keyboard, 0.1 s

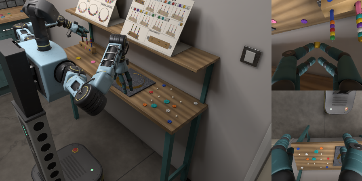R -74 634 936, 0 100 0, -66 0 75, 112, tips 19 -66 131, 19 66 131, -19 66 131, -19 -66 131. L -393 713 1775, 80 54 25, -30 1 95, 9, tips 18 13 131, 19 -12 131, -19 -10 129, -19 10 129. Base. Camera 1706, 0 58 81, 100 -1 0

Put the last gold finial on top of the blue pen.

L> x9 B -1 11 0.0
